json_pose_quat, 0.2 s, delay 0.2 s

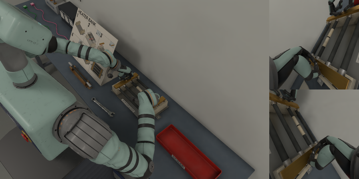R 452 -143 57, 0 0 -100, 98 17 0, 3, tips 15 28 89, 15 50 90, 5 37 59. L 488 86 63, 0 0 -100, -85 52 0, 3, tips 14 -26 91, 16 -46 90, 5 -36 62. Base. Camera -108 -540 1011, 46 44 -77, 68 -74 -1
{"right": {"position": [0.452, -0.143, 0.057], "rotation": [0.001, 0.643, 0.766, 0.001], "gripper": 0.003, "thumb": [0.015, 0.028, 0.089], "index": [0.015, 0.050, 0.090], "middle": [0.005, 0.037, 0.059]}, "left": {"position": [0.488, 0.086, 0.063], "rotation": [0.001, 0.489, -0.872, -0.001], "gripper": 0.003, "thumb": [0.014, -0.026, 0.091], "index": [0.016, -0.046, 0.090], "middle": [0.005, -0.036, 0.062]}, "base": [0.000, 0.000, 0.000]}

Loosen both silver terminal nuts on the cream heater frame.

{"right": {"position": [0.453, -0.141, 0.057], "rotation": [0.000, 0.378, 0.926, -0.001], "gripper": 0.000, "thumb": [0.016, 0.036, 0.086], "index": [0.016, 0.041, 0.087], "middle": [0.005, 0.037, 0.056]}, "left": {"position": [0.485, 0.089, 0.057], "rotation": [0.000, 0.716, -0.698, -0.003], "gripper": 0.000, "thumb": [0.015, -0.037, 0.086], "index": [0.017, -0.041, 0.087], "middle": [0.005, -0.036, 0.059]}}
